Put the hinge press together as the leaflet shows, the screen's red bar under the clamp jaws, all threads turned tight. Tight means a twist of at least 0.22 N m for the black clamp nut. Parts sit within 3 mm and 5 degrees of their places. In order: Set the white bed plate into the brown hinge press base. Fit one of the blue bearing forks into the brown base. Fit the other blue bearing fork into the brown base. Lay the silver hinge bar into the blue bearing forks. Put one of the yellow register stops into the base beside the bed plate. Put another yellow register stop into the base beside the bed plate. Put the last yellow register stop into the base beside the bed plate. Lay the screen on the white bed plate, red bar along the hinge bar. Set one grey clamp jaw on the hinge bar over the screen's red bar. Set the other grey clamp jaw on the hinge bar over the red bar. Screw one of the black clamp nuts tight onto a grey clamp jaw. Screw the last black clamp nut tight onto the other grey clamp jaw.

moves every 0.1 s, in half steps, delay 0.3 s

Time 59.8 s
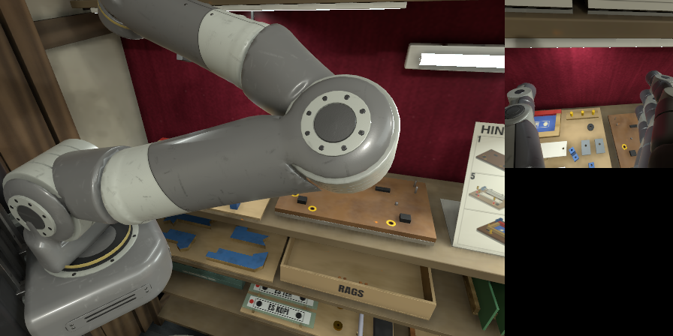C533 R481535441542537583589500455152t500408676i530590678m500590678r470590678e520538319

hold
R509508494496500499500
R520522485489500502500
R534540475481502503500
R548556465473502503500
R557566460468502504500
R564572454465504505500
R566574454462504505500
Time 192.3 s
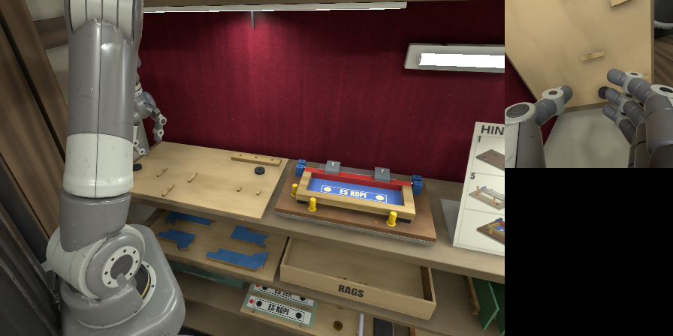C533 R407615473500599512439510421048t500463676i530534678m500535678r470534678e445511378

R465552508494486498500
R482552505497492500500
R493542503
R498530499
hold
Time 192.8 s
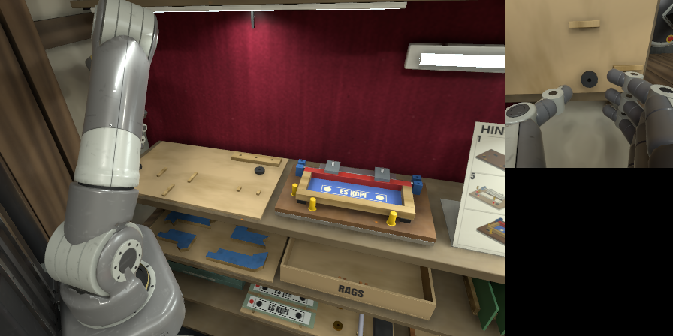C533 R392625477501600500459501409048t500463676i530534678m500535678r470534678e442522398

hold
hold
hold
R503512500500498500500
R503524500
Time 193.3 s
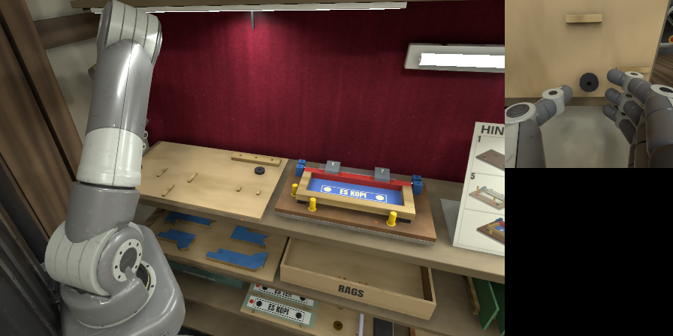C533 R391630477500600501459501409048t500463676i530534678m500535678r470534678e442524401

R501530498
R501530498
R501526498
R500520500
hold
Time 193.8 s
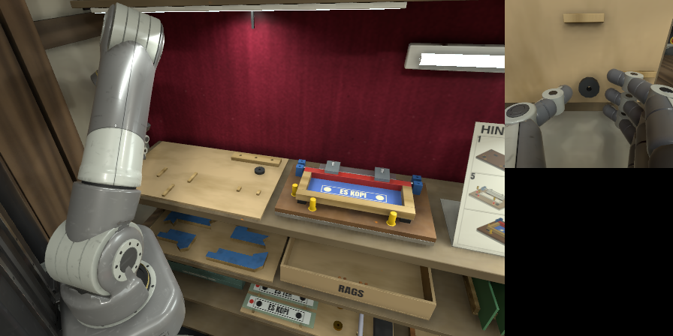C533 R391636477500600501460501408048t500463676i530534678m500535678r470534678e443526402

hold
R501500498t500504500i500496500m500496500r500497500
Rt500512500i500489500m500489500r500489500
Rt500512500i500489500m500489500
Rt500503500i500499500m500498500r500498500
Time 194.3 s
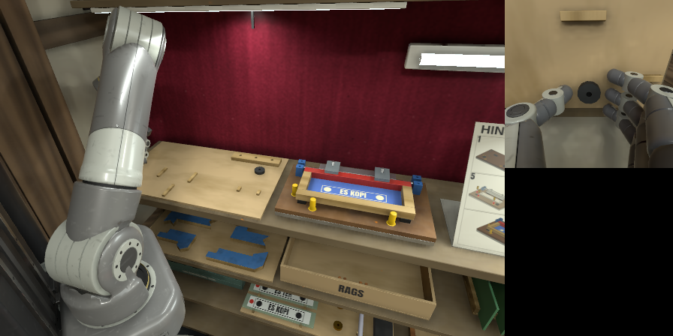C533 R391639477500600501460501408048t500463676i530534678m500535678r470534678e443527404

Rt500503499i500499500m500499500r500499500
Rt500506497i500498499m500497498r500499499
Rt500512496i500493499m500493499r500494499
hold
Rm500492498
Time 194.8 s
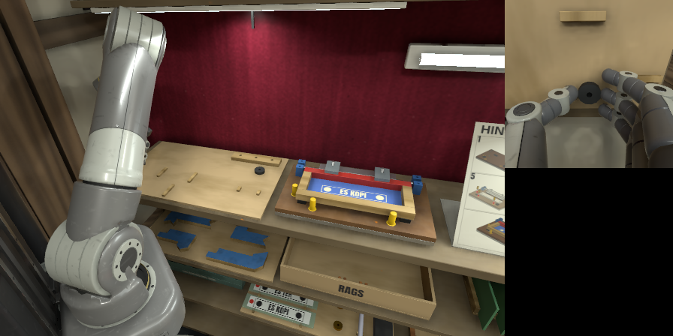C533 R391639477500600501460501408032t500472676i530526678m500528678r470527678e443527404

Rt500507498i500498499m500489497r500497499
Ri500498500m500488497r500498500
hold
Ri500499500
R503496500
R511484498503502500500
R528472495506506499500
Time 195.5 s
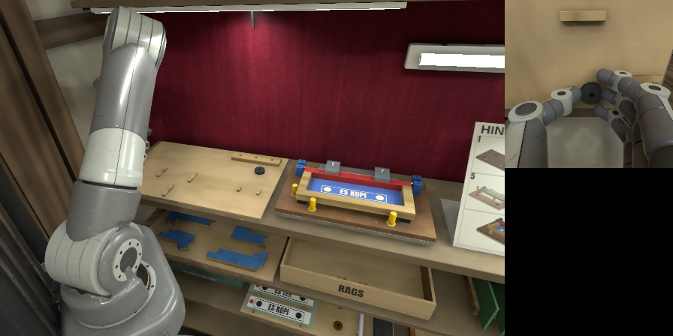C533 R391639477500600501460501408029t500477674i530519677m500529679r470520677e443527404

R557474488512514501500
R583484482516520501500
R601488480519524501500
R604486480522526500500
R604486480520524499500
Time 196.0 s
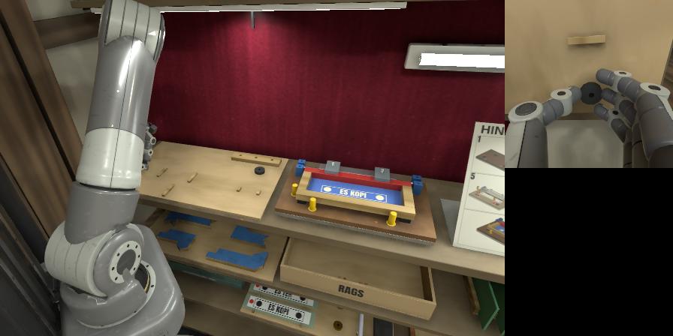C533 R401635475501600507453507412029t500477674i530518676m500529679r470520677e446522397

R604486480520524499500t500507499m500487497r500499500
R606488481520526499500
R604488480518526498500
R604488480516526499500t500509498i500499500r500499500
R606488481514524500500
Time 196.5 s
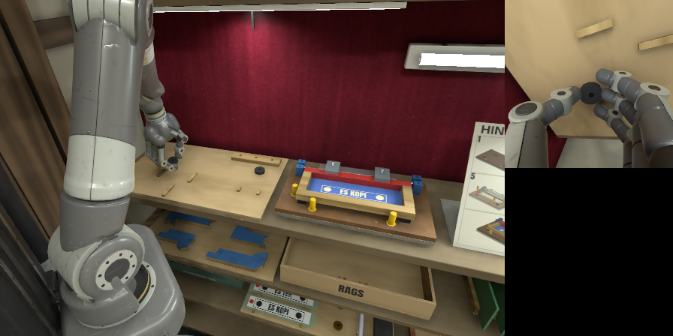C533 R433631470505596528432524431029t500476675i530518676m500528679r470519677e448509371

R605486483513524499500i500498500m500486496
R605486483511526498500
R603488482508526499500t500507498m500488497
R605488483506526499500t500506498i500501500r500501500
R605486483504526501500t500505498m500489497
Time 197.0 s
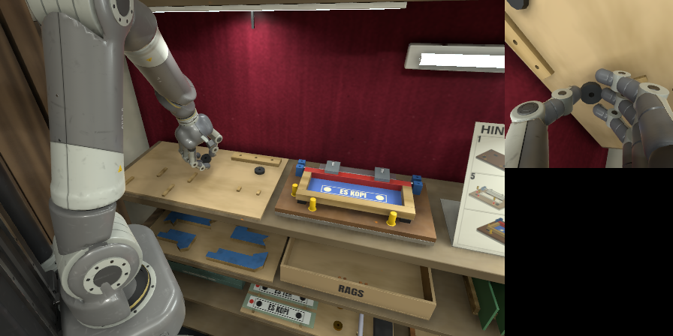C533 R459627466512592538419532451028t500477676i530517676m500528679r470518677e446506361

R605486483500524503500t500504499i500502501
R605486483498524503500t500503499m500490497r500501500
R605486486497526505500t500505499m500488497
R605486486494526508500
R606486484490526510500
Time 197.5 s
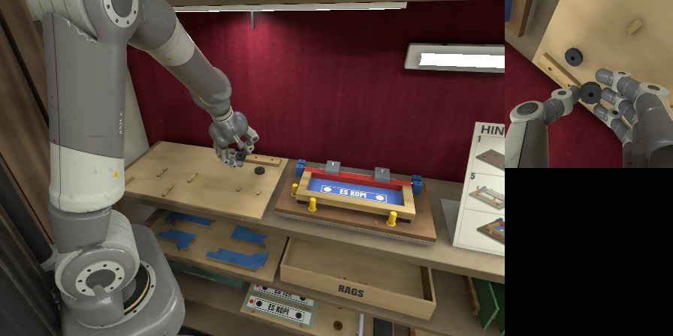C533 R488624461520591537409532473029t500476676i530518677m500528679r470519677e449505357

R606486484488526511500t500506498m500490497
R605486486486526512500
R607486487484526516500
R608488488483526517500t500505499m500491498
R607488487484524516500
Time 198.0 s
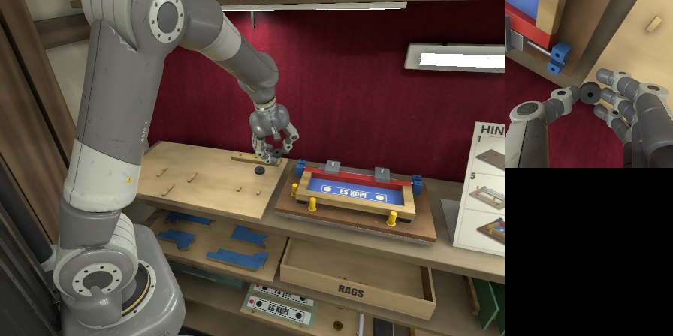C533 R518620457519595525402521494029t500475676i530519677m500527679r470520677e463510360

R605488486484524516500
R597488487485524514500
R586494489486520512500i500501500r500501501
R558504494491514509500t500504499m500492498
R532512496495508504500
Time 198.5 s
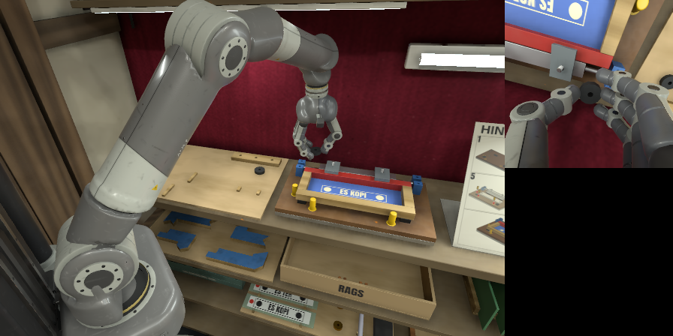C533 R547616452506600506401505516029t500475677i530519677m500527679r470520677e483524370

R513510499497504500500i500501500m500493498r500501500
Ri500501500
Rt500503499
hold
R500498497t500505498m500492498
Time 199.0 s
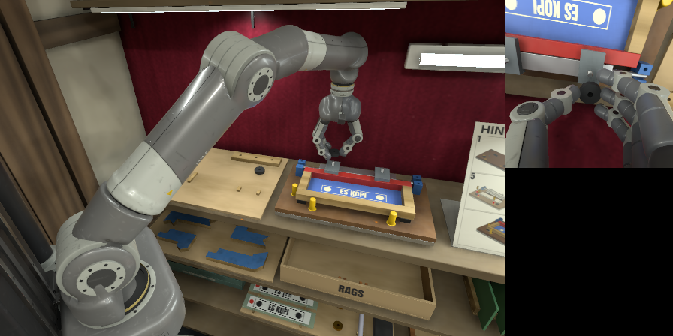C533 R558618451500600500403500525029t500475677i530520677m500527679r470521677e493536378

R497500483t500506498i500499500r500499500
R495500469t500507498m500491498
R493500471t500507498
R495504482r500499500
R499510492t500506498
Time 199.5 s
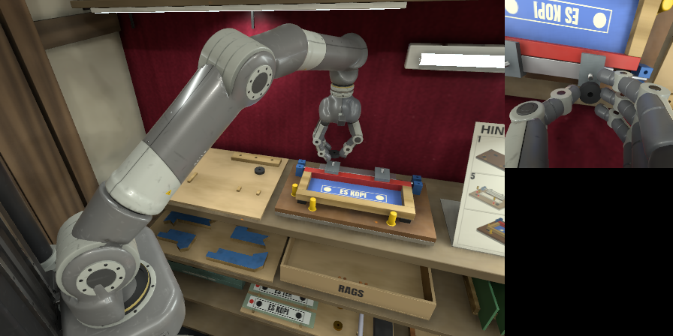C533 R558618449500600500403501525029t500475676i530520677m500527679r470521677e492535377

R500510497m500491498
R500514500t500504499m500492498r500501500
R500516500i500501500
R500512500t500503499
hold
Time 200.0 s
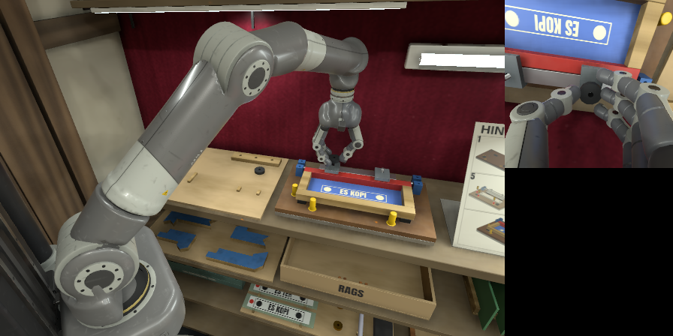C533 R557620445501600500403501525029t500476676i530519677m500528679r470520677e491532373

hold
Rt500506498i500499500m500491498r500499500
R501502498500508500500t500508498
R501502498500544500500i500498499m500490497
R500502497500582500500
R498502499500600500500t500506498m500491498
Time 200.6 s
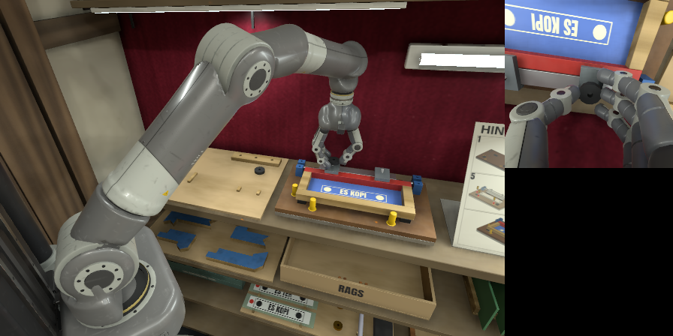C533 R557622445500600500403500525029t500475676i530520677m500527679r470521677e492532373

R498502499500604500500t500505498i500501500
R498502499500602500500
R498502499500602500500m500491498
R500502500500602500500t500506498m500490497
R500502500500602500500t500507498i500499500m500489497r500499500
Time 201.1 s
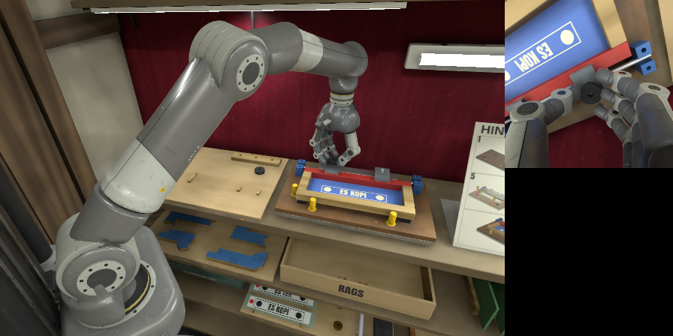C533 R557622445500600500444500583029t500476676i530518677m500528679r470520677e489531376

R500502500500602500500t500508498i500498500m500488497
R500502500499600502500t500509497r500498499
R500502500499600502500
R500502500500602500500t500507498m500490498
R501502498500602500500t500506498i500501500r500501500
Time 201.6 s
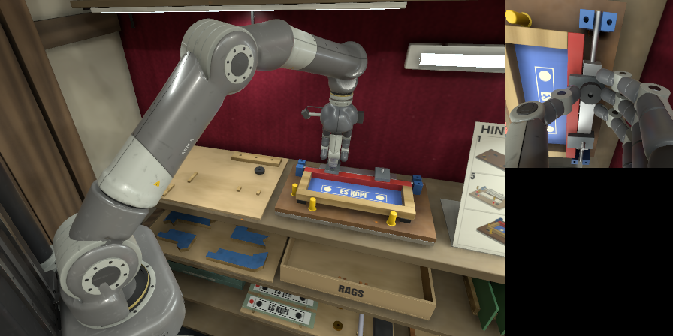C533 R556622445500600500538500592029t500476676i530519677m500527679r470520677e485530380

R501502498500602500500
R500502500500602500500
R500502500499602502500m500489497
R501502498499602502500t500507498
R501502498500602500500t500508498i500499500m500488497r500499500
